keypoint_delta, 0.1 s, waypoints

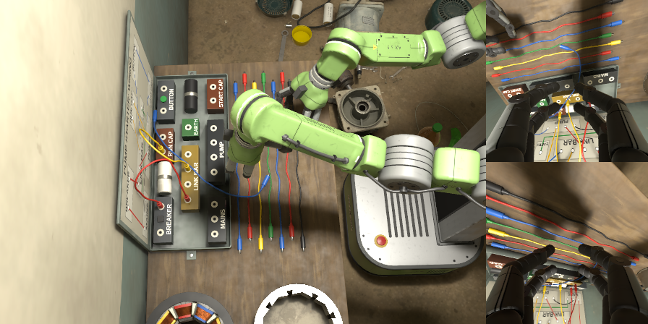R 91 1189 532, -42 87 -26, 52 0 -85, 35, tips 18 -26 147, 18 25 147, -18 26 147, -18 -25 147. L -25 1073 390, -14 99 6, -20 3 -98, 22, tips 18 19 147, 18 -19 147, -18 -19 146, -18 19 147. Base. Camera 1274, -2 94 33, 100 2 0

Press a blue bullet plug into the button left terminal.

R500500501497499503502499495t500500500i500500500m500500500r500500500 L504544487504500497503500498t500500500i500500500m500500500r500500500 B500500500
